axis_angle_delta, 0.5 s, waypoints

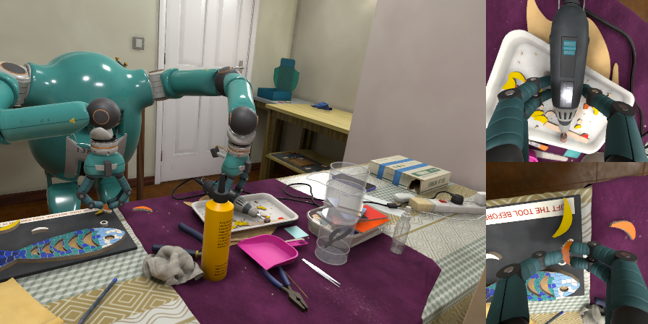R 541 -77 35, 2 0 -100, 7 100 0, 9, tips 0 -14 129, 12 12 130, -12 11 131. L 622 238 45, -18 8 -98, -34 93 14, 39, tips 0 28 145, 12 -29 146, -12 -28 146. Base. Camera 1338 -272 450, -76 57 -32, 57 82 11

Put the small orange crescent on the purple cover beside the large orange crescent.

right position: -1.5 6.7 0.0; rotation: 0.03 0.00 -1.00 49.5; gripper: 0.0; thumb: 0.0 0.3 -0.1; index: 0.0 -0.2 -0.1; middle: 0.0 -0.2 -0.1
left position: 0.0 0.0 0.1; gripper: 2.5; thumb: 0.0 -3.1 -1.4; index: 0.0 2.8 -1.0; middle: 0.0 2.7 -1.0
base: 0.0 0.0 0.0
